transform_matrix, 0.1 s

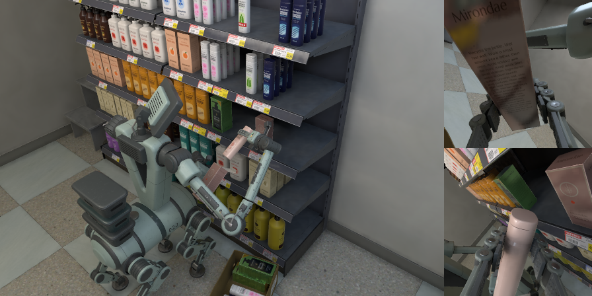R 394 -321 914, 39 86 -35, 45 -50 -74, 37. L 162 -272 724, -63 -78 2, -53 45 72, 43. Camera -718 -1210 1856, 60 56 -58, 66 -75 -4
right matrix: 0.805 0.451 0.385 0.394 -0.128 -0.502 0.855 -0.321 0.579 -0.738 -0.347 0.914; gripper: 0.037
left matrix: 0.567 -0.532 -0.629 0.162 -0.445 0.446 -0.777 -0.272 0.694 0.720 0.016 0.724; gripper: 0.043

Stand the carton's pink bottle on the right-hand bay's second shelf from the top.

right matrix: 0.721 0.492 0.488 0.397 -0.149 -0.578 0.802 -0.305 0.677 -0.651 -0.344 0.961; gripper: 0.027
left matrix: 0.516 -0.643 -0.566 0.187 -0.422 0.384 -0.821 -0.263 0.746 0.662 -0.073 0.745; gripper: 0.034
